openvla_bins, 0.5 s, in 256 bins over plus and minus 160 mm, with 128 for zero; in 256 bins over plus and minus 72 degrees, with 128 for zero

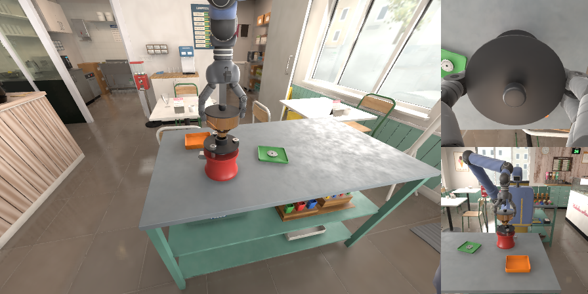R 8 -126 558, 0 82 57, -99 7 -10, 125, tips 0 -75 177, 15 71 178, -15 72 178. Camera 1337, 0 -82 -57

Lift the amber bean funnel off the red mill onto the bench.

170 86 178 128 128 128 184 128 128 128 128 128 128 128 128 128
